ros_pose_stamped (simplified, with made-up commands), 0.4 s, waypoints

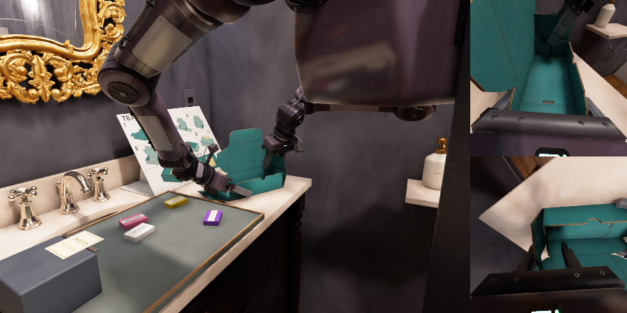R 562 -136 73, 47 0 -88, -8 100 -4, 50. L 553 5 17, 6 -86 -50, -100 -7 0, 105. Base. Camera -221 409 344, 86 -44 -24, -46 -89 -3
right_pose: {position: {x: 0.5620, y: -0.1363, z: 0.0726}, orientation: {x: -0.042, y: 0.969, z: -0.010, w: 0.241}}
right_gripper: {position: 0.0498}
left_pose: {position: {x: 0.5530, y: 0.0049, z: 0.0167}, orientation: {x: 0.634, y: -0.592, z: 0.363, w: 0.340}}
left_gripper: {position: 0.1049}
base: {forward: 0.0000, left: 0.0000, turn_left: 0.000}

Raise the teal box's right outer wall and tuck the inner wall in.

right_pose: {position: {x: 0.5604, y: -0.1180, z: 0.1031}, orientation: {x: -0.014, y: 0.966, z: 0.098, w: 0.237}}
right_gripper: {position: 0.0496}
left_pose: {position: {x: 0.5534, y: 0.0051, z: 0.0166}, orientation: {x: 0.634, y: -0.592, z: 0.364, w: 0.340}}
left_gripper: {position: 0.1039}
